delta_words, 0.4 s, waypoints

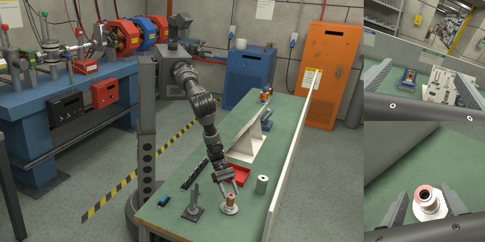R 280 914 1107, 35 65 -68, -89 0 -46, 58. L 290 525 2301, 85 7 -53, -51 -14 -85, 110. Base. Camera 1009, 2 44 90, 100 -5 0

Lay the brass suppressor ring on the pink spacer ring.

R left 25 up 30 away 28 tipaway 3 ccw 4 tipleft 1 L right 0 B500500500
